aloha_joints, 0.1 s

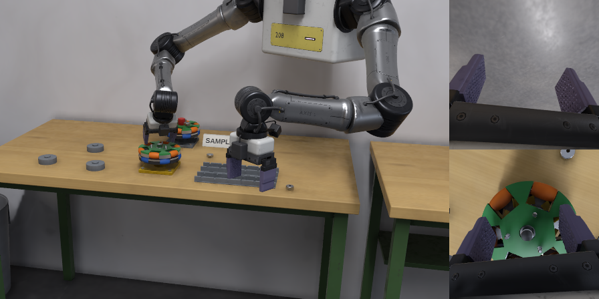R joints 38 56 -78 109 45 -101 -10, 342 -377 111, -19 -49 -85, -92 38 -1, 84. L joints 44 37 -46 86 54 -98 32, 563 289 211, 0 0 -100, 0 100 0, 94. Torso joints 530. Base. Camera 1379 1082 645, -65 -70 -31, -74 67 2
[0.772, 0.642, -0.801, 1.493, 0.939, -1.704, 0.560, 1.00, 0.661, 0.981, -1.357, 1.902, 0.790, -1.766, -0.178, 0.90, 0.530, 0.000, 0.000, 0.000]

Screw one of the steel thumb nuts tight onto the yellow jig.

[0.772, 0.642, -0.801, 1.494, 0.939, -1.704, 0.561, 1.00, 0.613, 1.112, -1.304, 1.971, 0.853, -1.656, -0.139, 0.90, 0.530, 0.000, 0.000, 0.000]
